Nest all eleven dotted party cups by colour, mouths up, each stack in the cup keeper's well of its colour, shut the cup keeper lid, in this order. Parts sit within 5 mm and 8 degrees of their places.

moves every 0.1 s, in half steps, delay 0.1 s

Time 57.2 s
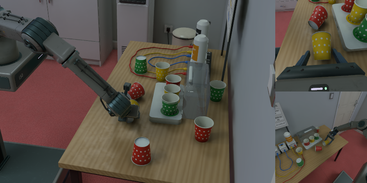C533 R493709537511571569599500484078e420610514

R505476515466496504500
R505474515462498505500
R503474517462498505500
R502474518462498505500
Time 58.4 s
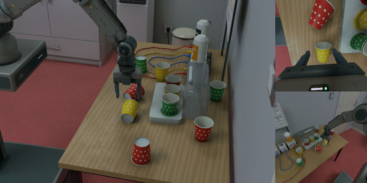C533 R492694548501600498600498490078e430572561

R488486524462498502484
R488490527463498504500
R488496527463498504489
R488502527460496504500
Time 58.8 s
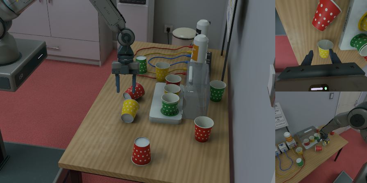C533 R490691552500595470600498493055e431570583

R489506526460496504488
R489510526462496502500
R492514523463498501494
R495512520469498501500
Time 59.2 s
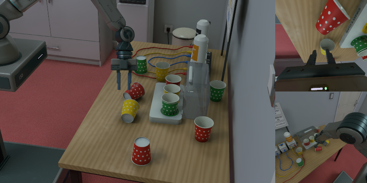C533 R487692558500583445600498497032e431577606

R498510514476498502500
R497506506486498500500
hold
R499500501500500500500
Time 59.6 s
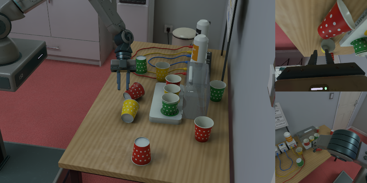C533 R486694561501572430600498499026e430585620

hold
R500502497
R498508482500498500500
R498516465500496500500
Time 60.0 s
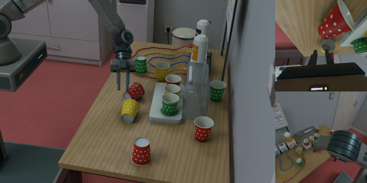C533 R486694561501572430600498498026e430585620

R499526455500496500500
R500536453500496500500
R500544456
R502546460
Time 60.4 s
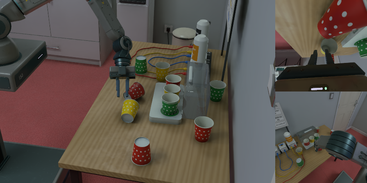C533 R486699552502572430600498501026e433589617

R499536469
R500524480
R500510492
hold
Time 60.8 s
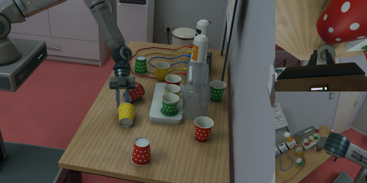C533 R486707545503572430600498502026e437596615

hold
R500500500500500500474
hold
hold
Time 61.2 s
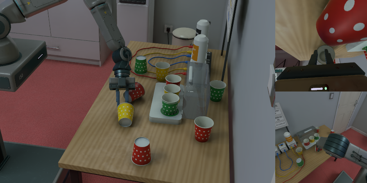C533 R486708545503572430600498502000e437596615

hold
hold
hold
hold
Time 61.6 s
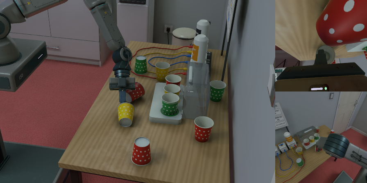C533 R486708545503572430600498502000e437596615

hold
hold
hold
hold
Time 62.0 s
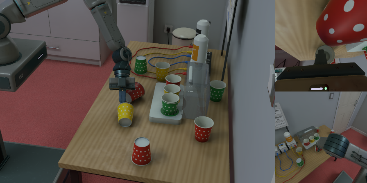C533 R486708545503572430600498502000e437596615

hold
hold
hold
R487498499500490500526
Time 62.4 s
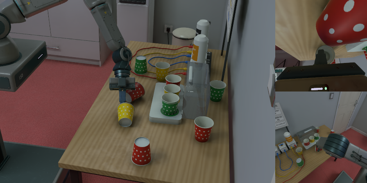C533 R486708545503572430600498502000e437596615

R473496499500480500500
R470494499500478500500
R477496501500482500500
R487500499
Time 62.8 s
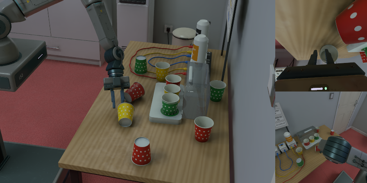C533 R482707545511572431599498514026e435595620

hold
hold
hold
R501500487
R504500473
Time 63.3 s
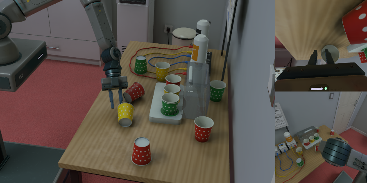C533 R481707545513572432599498517026e433595622

R504500470e512496473
R504500479e508496480
Re504498490
R500500497
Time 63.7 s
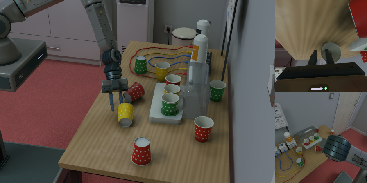C533 R482707539513572431599498516026e435595618

hold
R500500500500500500474
hold
R500500500
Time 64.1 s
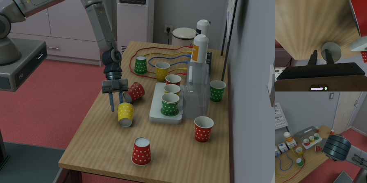C533 R482707539513572431599498516007e436595618

hold
hold
hold
R501472501504504501500
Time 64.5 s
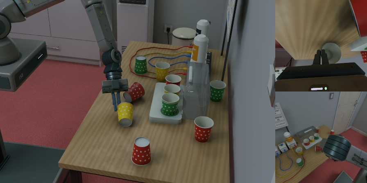C533 R482707539513572431599498516004e436595618

R500446503511506503500
R502434504521512501500
R504438507528516499500
R512438511531518499500
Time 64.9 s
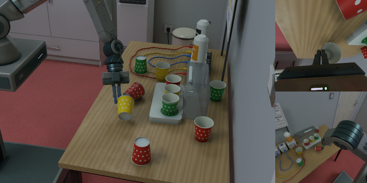C533 R482696540508579439599497510004e433582608

R517438514534518499500
R524442518534518496500
R532446519532518495500
R536450523532518495500
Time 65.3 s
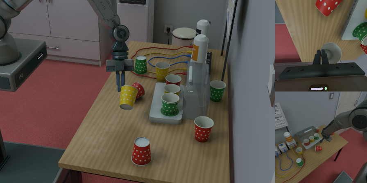C533 R486684544503591459600495496004e427566588

R540456524532518495500
R544462526532518492500
R549468527532518492500
R550474528531518491500
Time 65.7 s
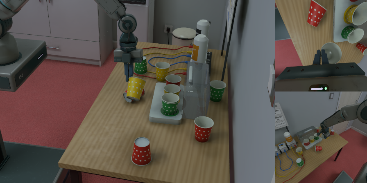C533 R495675550503598481598493481004e424563575

R553478528531518488500
R553482528531518488500
R553482528529518487500
R554486530531518485500
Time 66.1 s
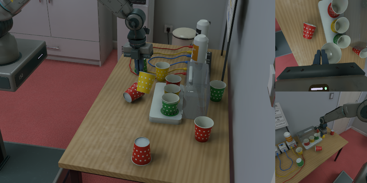C533 R506670556509600503594492466004e425565567

R557486530529518484500
R556488528528518482500
R556492528528518482500
R556496528528518482500
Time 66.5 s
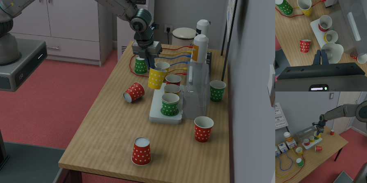C533 R518668563522595521587491452004e427569561

R556500528526520481500
R556506528525520480500
R553512528525518480500
R542518520521516484500
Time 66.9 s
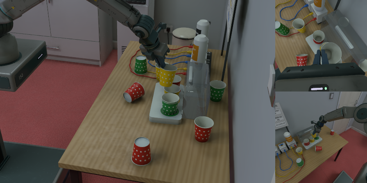C533 R530668569538586535578490438004e429574556

R527520512515512487500
R513514507508506491500
hold
R500500500
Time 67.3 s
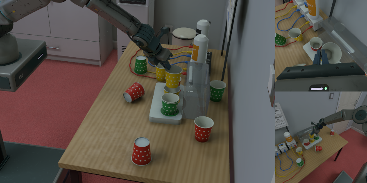C533 R535671572547579539572491432004e431579550

hold
hold
hold
R497518506496500499500
R496538510492500500500
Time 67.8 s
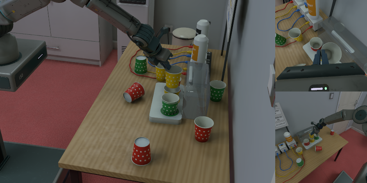C533 R535671572547579539572490432004e431579550

R496554510
R499558504496500502500
R499560501
R499558501
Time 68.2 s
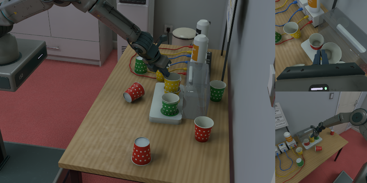C533 R534683573547581536573488432004e434583552

R500546500
R501530499500500500512
R500514500
hold
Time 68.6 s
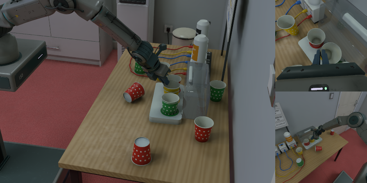C533 R534692573547581536573488432017e436589550

hold
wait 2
R493472499501502499500
R486444492501504499529
R475434471503506500500
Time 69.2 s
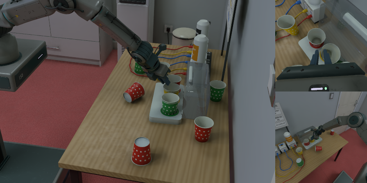C533 R534690573547581536572488432016e436588550

R470448447506510500540e461460463
R467468422508514500532e456474444
R465482406508516500511e457486437
R464494402508514500500
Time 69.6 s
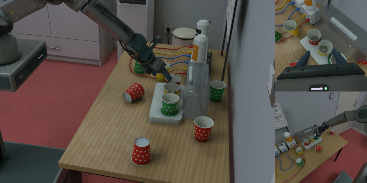C533 R528679563550579535567490426077e427579543

R465500400510514498500
R465506398511516497500
R466506399510516496500
R466506399510514496500
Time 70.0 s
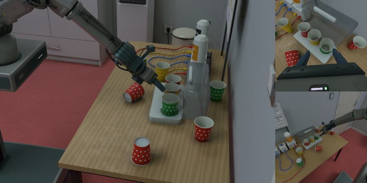C533 R521678541555576535558495419078e419579529

R468506398508514494500
R468506398508514494500
R466508399507512496500
R466506399506508497500
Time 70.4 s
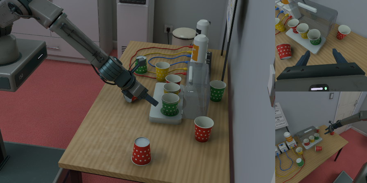C533 R514680517562571533548499412078e407584514

R466506399
R466508399501502499500
R466512399500502500500e477536467
R466516399
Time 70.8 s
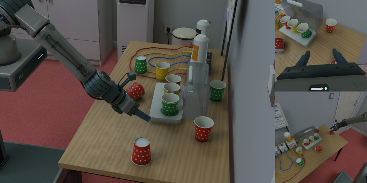C533 R508681498564569533545500411078e404589508

R468520403
R474524423
R480524445
R491514472
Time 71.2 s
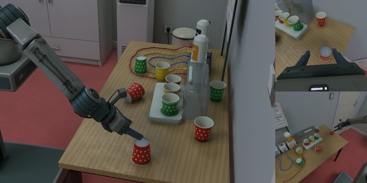C533 R501685478564570533545500411078e401598502

R497504492
R500500500
hold
R503502500500500500497
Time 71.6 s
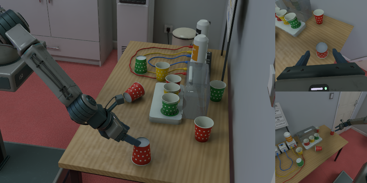C533 R500687475564570532545500411078e401601501

R511512505
R519524509500500500497
R524536512
R524540509500500500497
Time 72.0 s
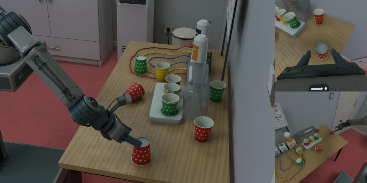C533 R502690476564570533545500411072e402604502

R524544512
R523544511500500500497
R517534508
R511522505500502500497
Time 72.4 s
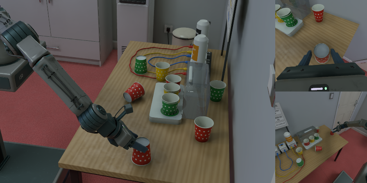C533 R507699478564570533545500411066e407612503

R506510503
R501504501499500499497
hold
R499500499500500500497
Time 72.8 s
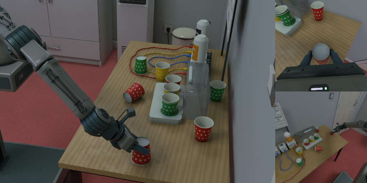C533 R509702479564570532545500411060e409615503

hold
hold
hold
R499498501500500500497
hold
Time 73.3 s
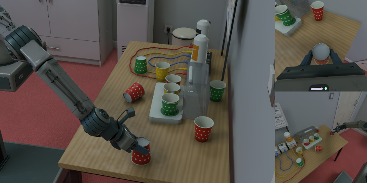C533 R508702479564570532545500411058e408615503

hold
hold
R500478500499498504497
R499458501496494510500
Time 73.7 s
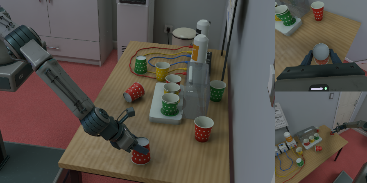C533 R508702479564570532545500411057e408614503

R496456504489488517500
R493470510484484526500
R490478516482482530497
R489484523482482530500
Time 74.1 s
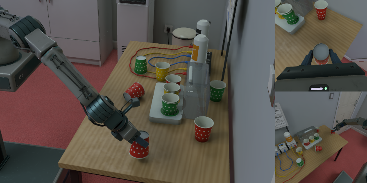C533 R507694480553579531552500414055e413607508

R489492526481482529500
R489500529479482527500
R489504529478482526500
R489506529478482526497
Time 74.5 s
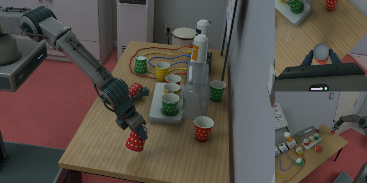C533 R505692485531592525563500422054e421602517

R491506527478482526500
R491508527477482525500
R491510527475482523500
R491512527475482523500
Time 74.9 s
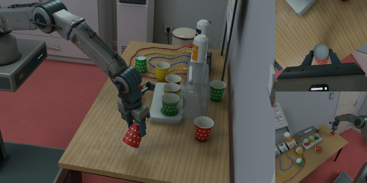C533 R503694491511599512573500432053e428599528

R491512527474482522500
R491512527472482520497
R492510526474482519500
R492512526474482519500
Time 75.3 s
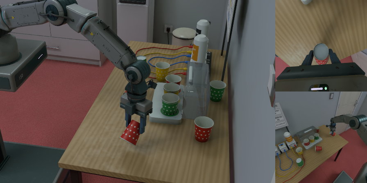C533 R500696496495600492582500442052e435597540

R492514526471482519500
R494514527469482518500e523502560
R495514526471482516500e521506562
R492514523471482513500
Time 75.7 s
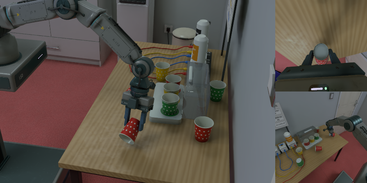C533 R499699502485594470589500454051e440597553

R494516524471480513500
R494516524468480514500
R494518524468482511500
R494518524468482511500
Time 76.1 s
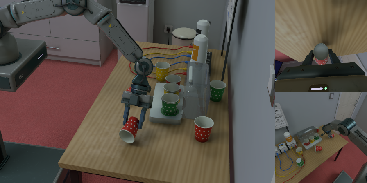C533 R497702506482583448594500467051e445600568

R495520523468482511500
R495524520469482509500
R495524517476488505500
R496518510484492502527
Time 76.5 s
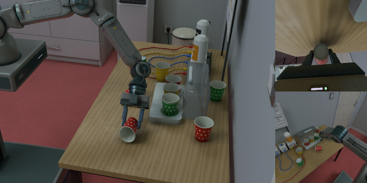C533 R496707511485568428598500480051e447608585

R497510503
hold
R500500500499500501500
R500500500
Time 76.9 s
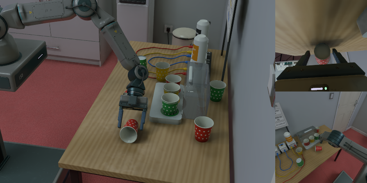C533 R495709512487562423599500484078e448612590

R500500500500500500500
hold
hold
hold
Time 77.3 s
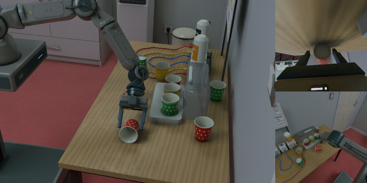C533 R495709512487562423599500484078e448612591

R500490497510500498500
R497482494520502497500
R497476489528502494500
R497478486532502492500
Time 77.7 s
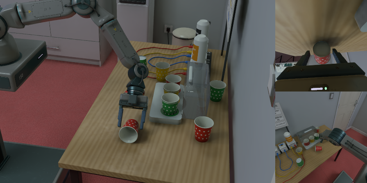C533 R495707512487567427599500483078e447607587

R497478483535502492500
R495478485537502493500
R495478485537502493500
R495478485537502491500
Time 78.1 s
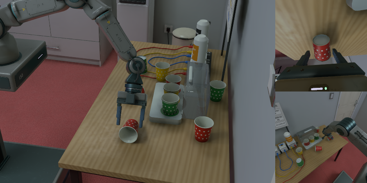C533 R494702508491586449598500481078e441591567

R494480483537502491500
R492480482537502491500
R492480482537504491500
R491480483535504492500
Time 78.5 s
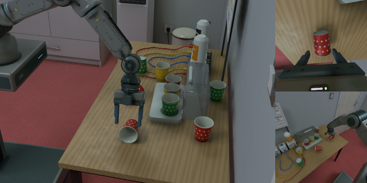C533 R493699505495595471598499480078e435585553

R491482483535502492500
R490484482537502491495
R487484482537502491500
R485486483537502491490
